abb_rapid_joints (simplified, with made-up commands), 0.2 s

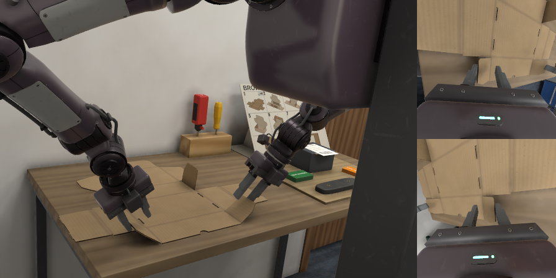R joints 40 61 -89 106 -22 -14 115, 385 -149 50, 26 46 -85, -1 -88 -47, 40. L joints 37 63 -85 105 -23 -13 113, 387 161 50, 26 -46 -85, 0 -88 47, 40. Torso joints 850. Base. Camera -374 542 487, 78 -57 -27, -56 -82 10
T_ROB_R: MoveAbsJ [40.2,61.3,-89.3,105.9,-22.0,-14.2,114.9], v10, fine, tool0;
T_ROB_R: g_MoveTo 39.7;
T_ROB_L: MoveAbsJ [36.7,62.6,-84.8,105.4,-23.2,-13.0,112.6], v10, fine, tool0;
T_ROB_L: g_MoveTo 40.3;
Set_torso [850.5];
Set_base [0.0,0.0,0.0];

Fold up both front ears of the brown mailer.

T_ROB_R: MoveAbsJ [41.9,60.7,-90.1,108.0,-22.9,-16.5,117.0], v100, fine, tool0;
T_ROB_L: MoveAbsJ [37.3,62.0,-84.2,107.7,-24.6,-15.5,114.3], v100, fine, tool0;
Set_torso [851.4];
